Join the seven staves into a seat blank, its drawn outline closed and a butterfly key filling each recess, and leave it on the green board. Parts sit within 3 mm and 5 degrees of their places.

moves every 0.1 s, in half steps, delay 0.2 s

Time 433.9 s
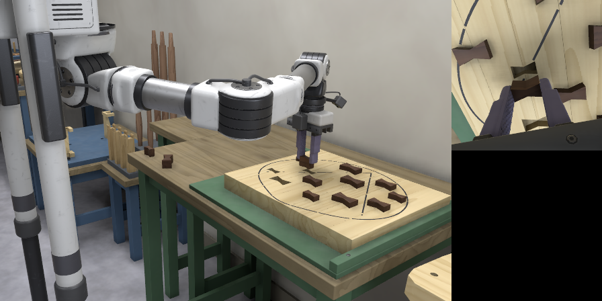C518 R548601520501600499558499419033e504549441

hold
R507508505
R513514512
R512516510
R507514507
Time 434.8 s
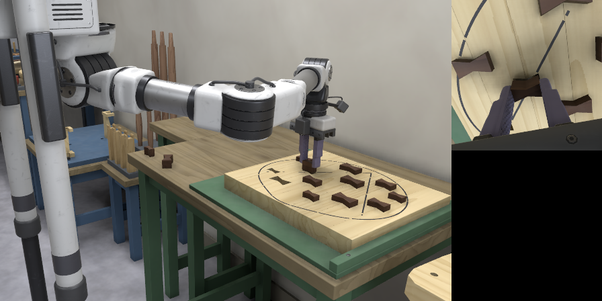C518 R551605522501600499559499419033e505550444

R500514500
hold
hold
R500502500500500502510
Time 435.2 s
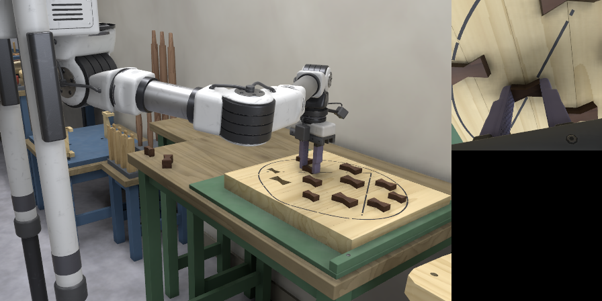C518 R551608522501600499559499419033e505552444

R500502500500500502508
hold
hold
hold
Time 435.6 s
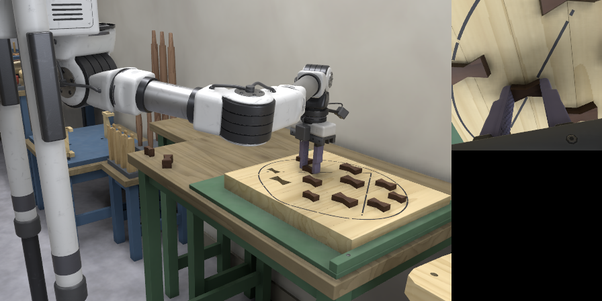C518 R551608522500600499559499419033e505552444

hold
R500492500
R500480500
R483472507500504500500
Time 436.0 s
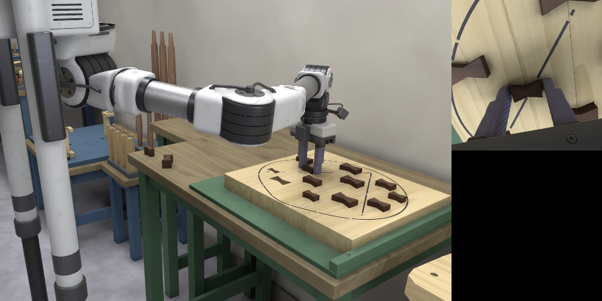C518 R551608522500600499559499419041e505552444

R453470522500510500500
R423478536500514500504
R403490546500516500500e501510504
R394498552500518500507
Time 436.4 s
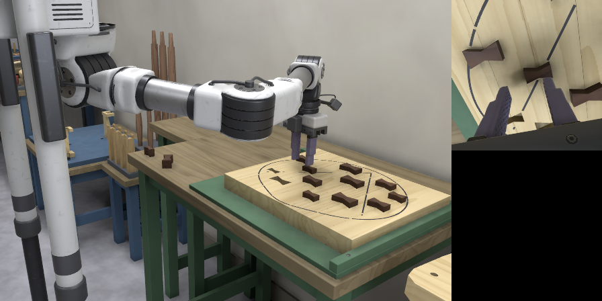C518 R544603525500600500554499416041e505550444

R391500554500520500500
R390502552500520502503
R390502552500520502500
R390500552500520502500
